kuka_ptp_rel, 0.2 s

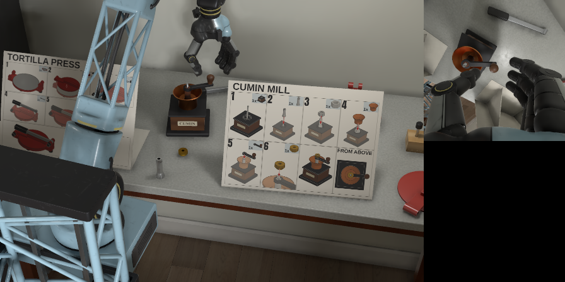R joints 11 30 8 94 -5 56 45, 753 -58 199, 0 0 -100, 69 -72 0, 58, tips 0 -42 176, 30 39 178, 0 40 178, -30 39 178. Torso joints 528. Camera -782 -582 1237, 73 25 -63, 32 -95 0

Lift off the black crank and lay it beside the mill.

PTP_REL {A1 -0.23, A2 0.97, A3 -0.35, A4 1.02, A5 -0.05, A6 -2.05, A7 0.46}
GRIP(44.0)
SET_thumb({thumb_x 0.0, thumb_y 7.1, thumb_z 0.0})
SET_index({index_x 0.0, index_y -6.2, index_z 0.0})
SET_middle({middle_x 0.0, middle_y -7.1, middle_z 0.0})
SET_ring({ring_x 0.0, ring_y -7.2, ring_z 0.0})
